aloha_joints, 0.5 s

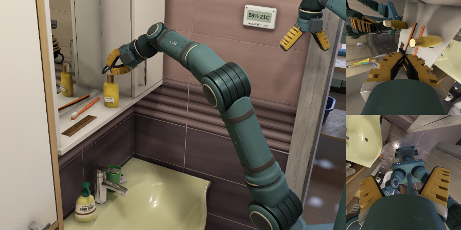R joints -51 21 -7 57 -13 115 41, 393 11 1451, 0 0 -100, 0 -100 0, 87. L joints 32 5 14 80 -64 53 -32, 513 585 1363, 39 71 -59, -29 -51 -81, 0. Torso joints 125. Camera -791 613 1834, 88 -15 -44, -15 -99 4
[0.553, 0.084, 0.250, 1.399, -1.116, 0.925, -0.552, 0.00, -0.894, 0.374, -0.115, 1.000, -0.227, 2.009, 0.711, 1.00, 0.125]

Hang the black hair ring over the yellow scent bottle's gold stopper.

[0.504, 0.133, 0.273, 1.353, -1.155, 0.979, -0.516, 0.00, -0.894, 0.374, -0.116, 0.999, -0.226, 2.010, 0.710, 1.00, 0.125]
